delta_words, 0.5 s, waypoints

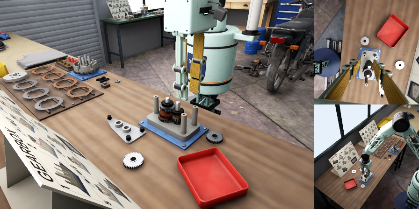R 82 271 552, 1 100 -1, -69 -1 -72, 48. Base. Camera 1245, -2 50 86, 100 3 0

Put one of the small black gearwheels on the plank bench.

R left 61 down 32 away 36 tipaway 1 B500500500
